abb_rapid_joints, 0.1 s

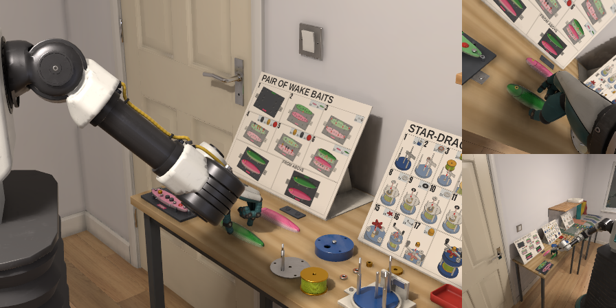R joints -21 47 96 7 -64 84, 316 -561 25, 0 0 -100, 43 -90 0, 27, tips 15 18 125, 15 77 126, 6 43 74, -10 40 66, -21 39 60. Torso joints 443. Base. Camera -1195 -222 837, 91 -19 -38, -22 -98 -2
MoveAbsJ [-20.8,46.9,95.7,6.7,-63.9,83.7], vmax, fine, tool0;
g_MoveTo 27.4;
Set_thumb [15.4,17.5,124.5];
Set_index [15.3,76.5,125.5];
Set_middle [6.3,43.4,74.2];
Set_ring [-9.6,40.0,66.0];
Set_little [-21.0,38.8,59.7];
Set_torso [442.6];
Set_base [0.0,0.0,0.0];

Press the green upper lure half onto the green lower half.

MoveAbsJ [-19.9,45.5,94.3,5.7,-63.2,82.8], vmax, fine, tool0;
g_MoveTo 26.8;
Set_thumb [15.3,17.7,124.5];
Set_index [15.4,75.7,125.7];
Set_middle [6.3,43.4,74.3];
Set_ring [-9.7,40.1,66.0];
Set_little [-20.7,38.8,59.7];
Set_base [0.1,0.0,0.0];
